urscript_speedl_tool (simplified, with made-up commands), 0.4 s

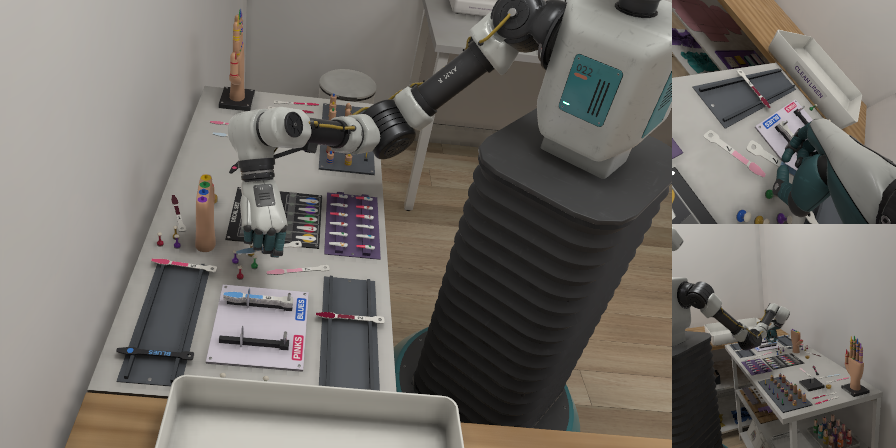R -35 793 891, 0 100 0, 31 0 -95, 0, tips 18 36 106, 19 56 107, 7 44 66, -10 42 59, -21 41 53. Base. Camera 854, 7 63 78, 99 -11 0

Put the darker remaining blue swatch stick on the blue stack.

speedl(in_tool([-0.026, 0.054, 0.003, 0.00, 0.00, 0.25]), a=5)
rq_move(255)
set_thumb([0.000, 0.000, 0.000])
set_index([0.000, 0.000, 0.000])
set_middle([0.000, 0.000, 0.000])
set_ring([0.000, 0.000, 0.000])
set_little([0.000, 0.000, 0.000])
set_base([0.000, 0.000, 0.000])
